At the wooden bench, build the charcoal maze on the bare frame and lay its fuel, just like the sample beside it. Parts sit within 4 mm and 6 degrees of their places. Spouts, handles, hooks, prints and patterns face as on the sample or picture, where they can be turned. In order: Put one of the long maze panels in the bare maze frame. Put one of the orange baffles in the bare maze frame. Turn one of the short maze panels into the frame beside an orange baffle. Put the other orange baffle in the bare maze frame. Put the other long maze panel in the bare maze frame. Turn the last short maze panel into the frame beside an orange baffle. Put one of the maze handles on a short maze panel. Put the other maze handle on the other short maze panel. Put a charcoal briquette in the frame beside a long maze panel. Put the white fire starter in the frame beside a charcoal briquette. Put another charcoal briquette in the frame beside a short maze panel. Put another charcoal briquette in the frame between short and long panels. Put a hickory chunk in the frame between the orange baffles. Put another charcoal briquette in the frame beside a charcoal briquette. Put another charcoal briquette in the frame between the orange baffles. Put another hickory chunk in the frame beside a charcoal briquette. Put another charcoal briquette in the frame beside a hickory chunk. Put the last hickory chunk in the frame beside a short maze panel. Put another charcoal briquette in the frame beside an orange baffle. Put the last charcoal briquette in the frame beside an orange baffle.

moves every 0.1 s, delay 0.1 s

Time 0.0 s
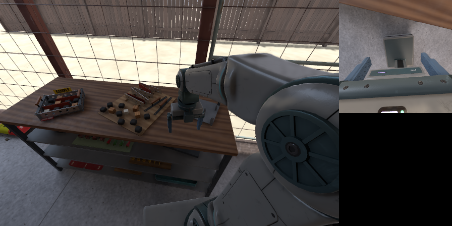C542 R516612347500600500599500513110e534522268

hold
B500500503
B499500511
B499500523
B498500536
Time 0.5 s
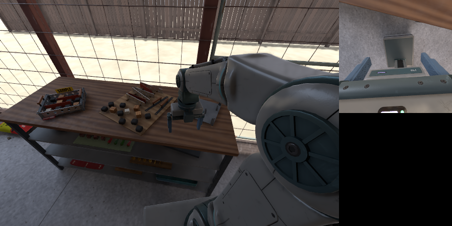C542 R516612347500600500599500513110e534522268

R499500500 B497500546
B497500555
B497500562
R500500500 B496500569
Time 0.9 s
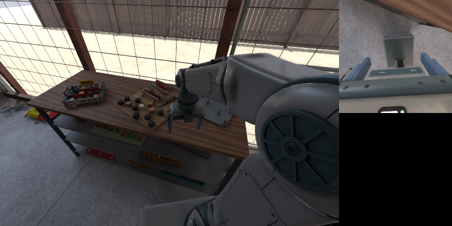C542 R516612347500600500599500513110e534522268

B495500575
B495500579
B495500581
R500500500 B496500581
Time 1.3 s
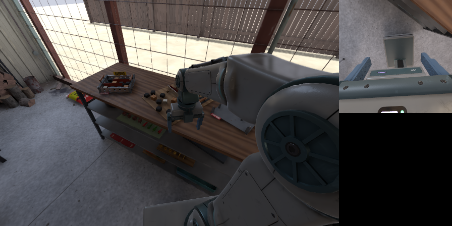C542 R516612347500600500599500513110e534522268

B496500581
B496500578
B495500573
B496500566
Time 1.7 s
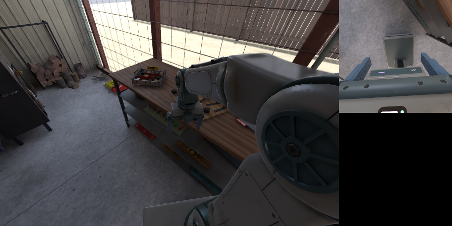C542 R516612347500600500599500513110e534522268

B496500558
B497500550
B498500540
B498500529
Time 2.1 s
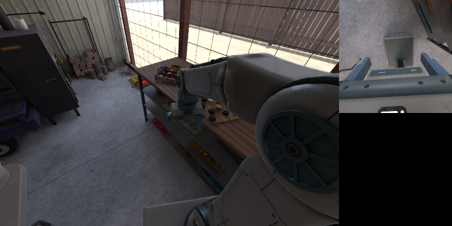C542 R516612347500600500599500513110e534522268

R501500501 B499500517
B501500506
B509500503
B523500505
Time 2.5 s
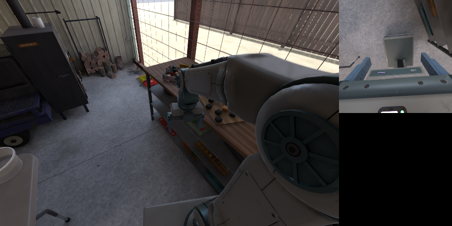C542 R516612347500600500599500513110e534522268

R500501502 B539500510
B551500513
B557501515
B558501516
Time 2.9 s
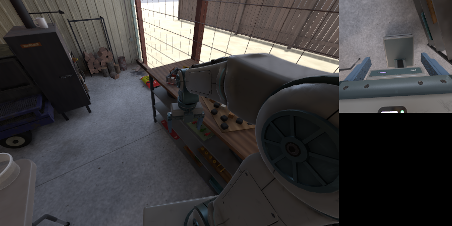C542 R516612347500600500599500513110e534522264

B554501514
B545500510
B531500508
B515500505
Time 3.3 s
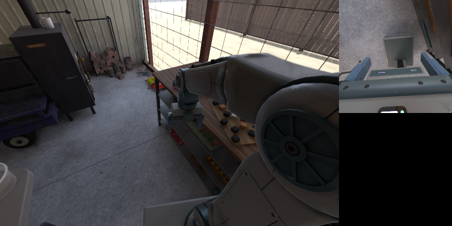C542 R516612347500600500599500513110e534522265

hold
hold
hold
hold
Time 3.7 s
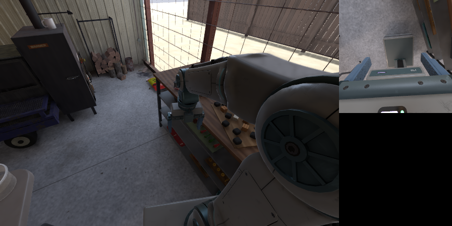C542 R516612347500600500599500513110e534522268

hold
hold
B501500500
B507500501
B513500502
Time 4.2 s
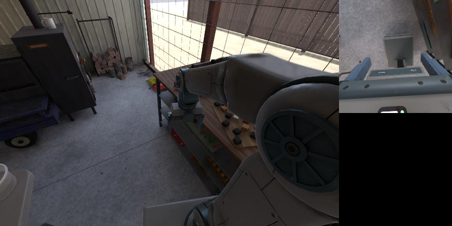C542 R516612347500600500599500513110e534522268

B512500502
B506500499
B503500492
B504500483
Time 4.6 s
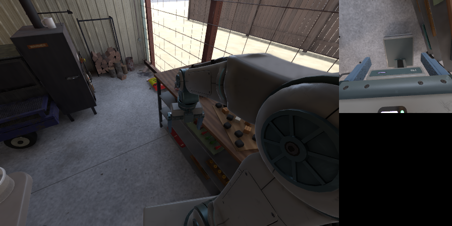C542 R516612347500600500599500513110e534522267

B507500473
B510500464
R501500500 B513499456
B515499449
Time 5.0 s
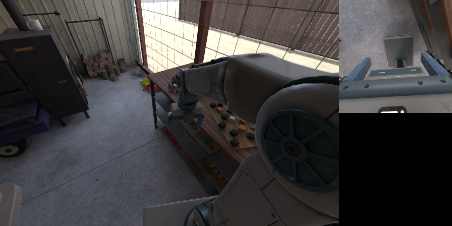C542 R516612347500600500599500513110e534522268

B516499443
B518499438
B520499431
B522498426
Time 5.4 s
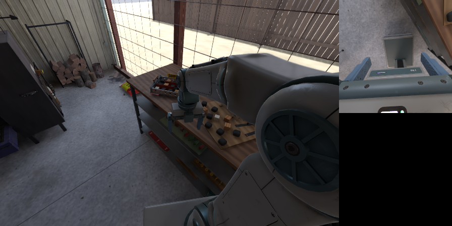C542 R516612347500600500599500513110e534522268

R501500501 B523498421
B524498419
B524498418
B524498417
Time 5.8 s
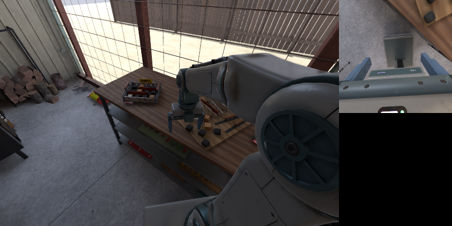C542 R516612347500600500599500513110e534522268

B525498416
B525498417
B524498419
B523498422
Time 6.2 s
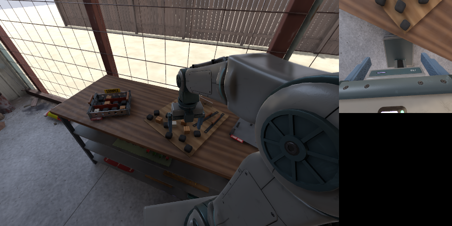C542 R516612347500600500599500513110e534522268

B522498425
B521498429
B519498435
B517498442
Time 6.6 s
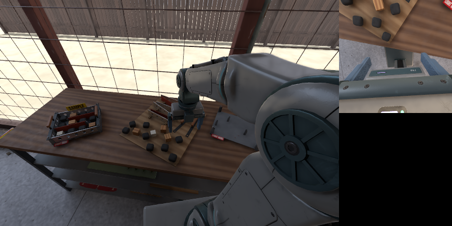C542 R516612347500600500599500513110e534522268

R500500499 B516499448
B514499455
B511499462
B508499470
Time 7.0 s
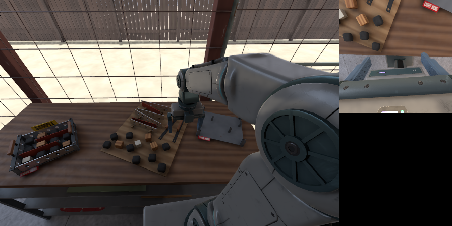C542 R516612347500600500599500513110e534522268

B506499478
R499500500 B504499487
hold
hold
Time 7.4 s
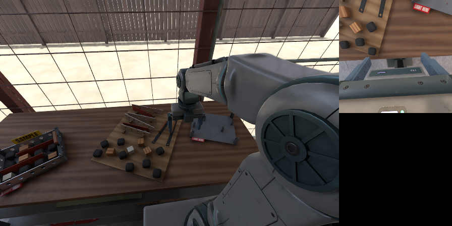C542 R516612347500600500599500513110e534522268

R500499499
hold
hold
R492506508500499500500 B500500500
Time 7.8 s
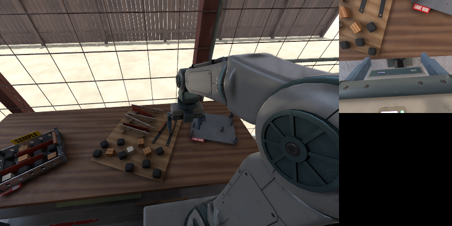C542 R516612347500600500599500513110e534522268

R483513517500497500460
R474520527500491500460
R468524532500485500460
R463528536500482500460
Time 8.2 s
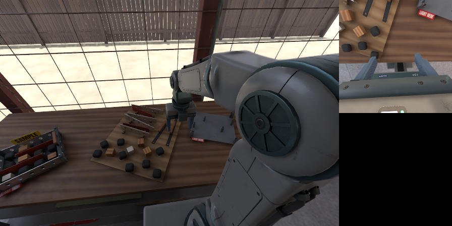C542 R510617354500600500598500519070e530522277

R461530539500480501460
R460530540500479501486
R460530540501479501500
R460530540501479501500
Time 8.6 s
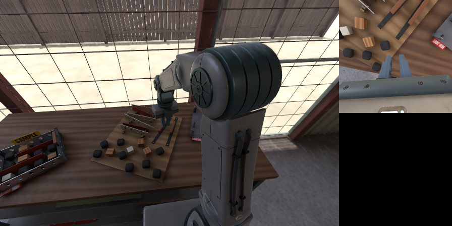C542 R494629370500600499589500546015e520527299

R461530540501479500500
R461530540501479500500
R461530539500480501500
R464530536500481501500
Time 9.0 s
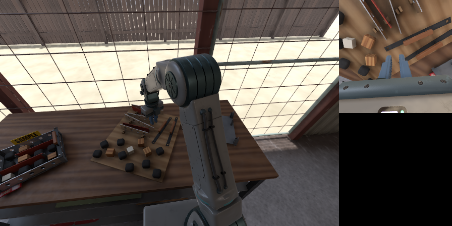C542 R477642387501600500571500571015e510539319

R469528533501484501500
R476523525501490501500
R484518516501495500500
R493510508501498500500
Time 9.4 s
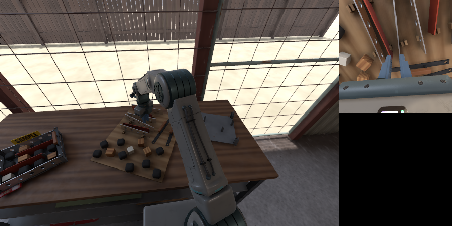C542 R463654400500600499553501585015e502554334

R498503502
hold
hold
R502508503
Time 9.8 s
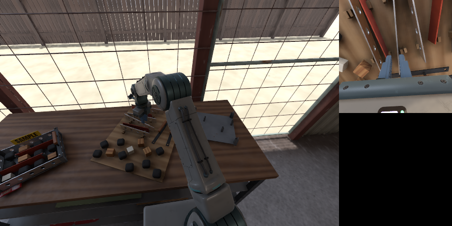C542 R461657402500600500551500586015e501557336

R504517505
R503520504
R501518501
R500514499
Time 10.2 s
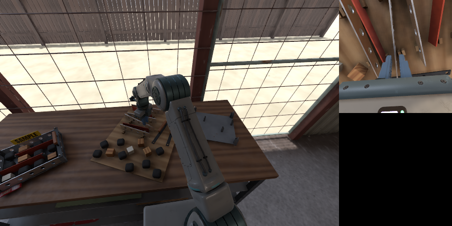C542 R462662404500600500552500586015e500560338

R500512500
R500506500
hold
hold
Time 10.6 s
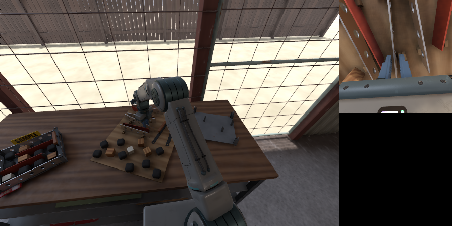C542 R462667404500600500552500586015e500562340

R500500500501500500485
hold
hold
hold
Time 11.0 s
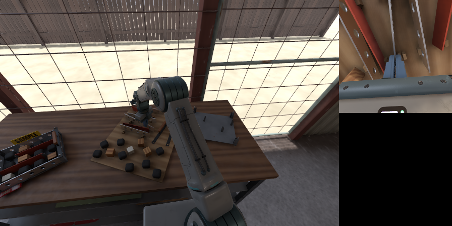C542 R462667404500600501551499586002e500562339

hold
hold
R500486500
R502472500
R509464498500500500500
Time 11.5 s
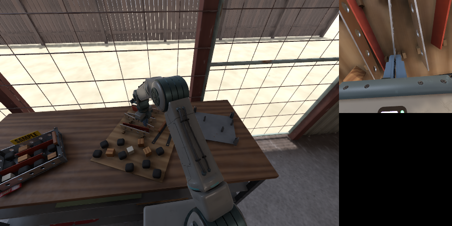C542 R462665403500600501551499586002e500561339

R519466496
R536472492500498500500
R552479488500496500500
R562487486500495500500
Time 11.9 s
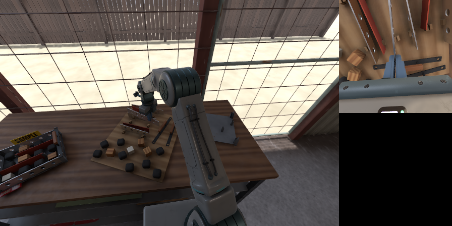C542 R474651401501600501550499587002e507551333

R565493485500495500500
R566497485500495500500
R566498485500494500500
R566498485500494500500
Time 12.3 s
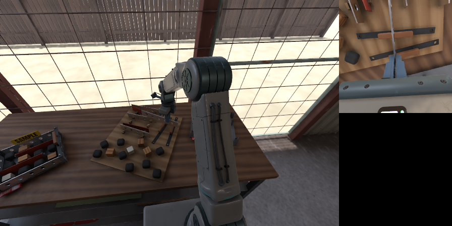C542 R501648395500600501543499590002e521541326

R566498485500494500500
R566498484500495500500
R566498485500495500500
R566498485500495500500
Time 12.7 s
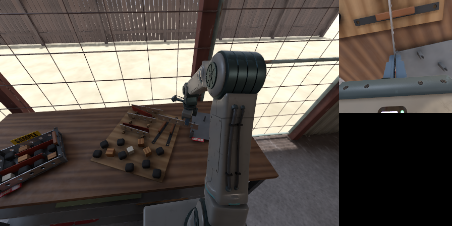C542 R529648388500600501535499594002e533536319

R566498485500494500500
R566498485500494500500
R565498485500495500500
R562500486500495500500
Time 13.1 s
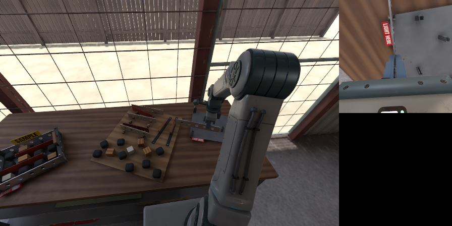C542 R558647381500600500526500596002e545534314

R556502487500496500500
R543505490
R530507493500499500500
R515505496
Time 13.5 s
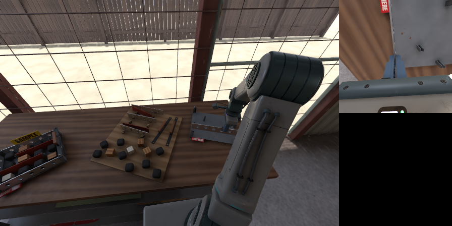C542 R579649376500600500522500598002e554535312

hold
hold
hold
R499507501
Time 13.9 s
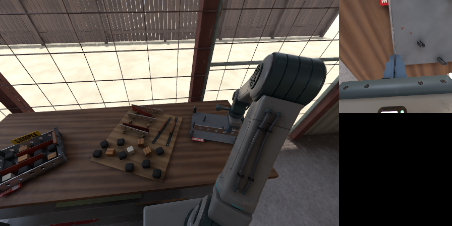C542 R581650375501600500521500598002e556536313

R498514501
R498516500
R499513500e500504508
R499512500
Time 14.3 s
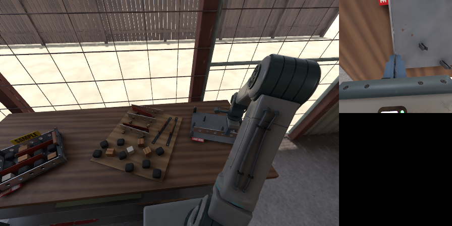C542 R581655375501600500521500598002e557537315

R499514500
R500517500
R500518499
R500516500
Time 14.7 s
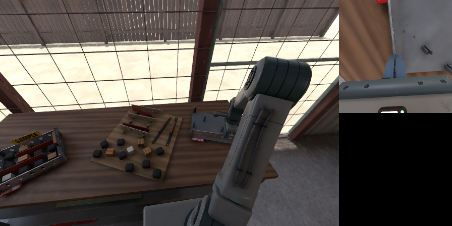C542 R581662376501600500521500598002e557540319

R500510500
R500505500
hold
hold
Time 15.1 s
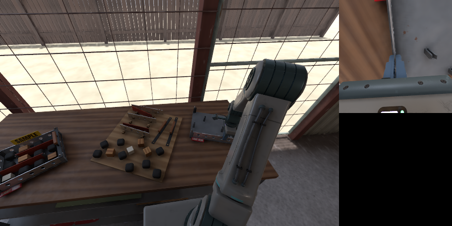C542 R581666376500600500521500598002e559542322

hold
R499500500500500500511
hold
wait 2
R499495500
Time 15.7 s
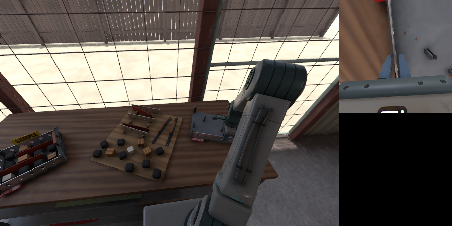C542 R581666376500600500521500598013e559542322

R496486500
R486481502
R471483505
R455487508500501500503
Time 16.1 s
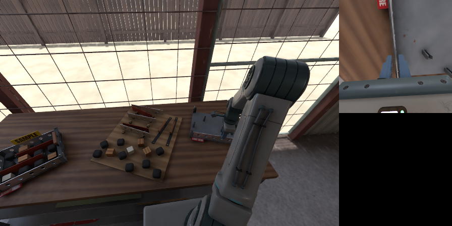C542 R576660376500600500521500598013e556540319

R443491510
R436494511500501500500
R433496512
R433496512500501500500
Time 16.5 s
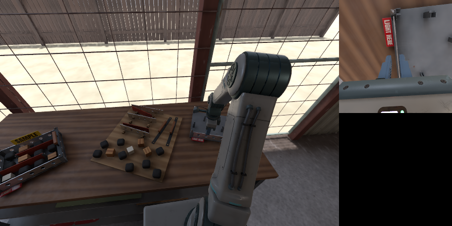C542 R552657381500600500523499597016e546537319

R433496512
R433497511500501500500
R433497511500502500500
R433497511
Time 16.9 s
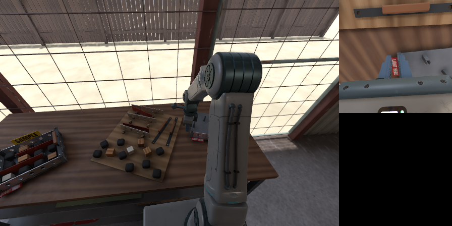C542 R523655386501600501524499597016e533537321

R433497512500501501500
R433497512500501501500
R433498511
R433498511500501500500
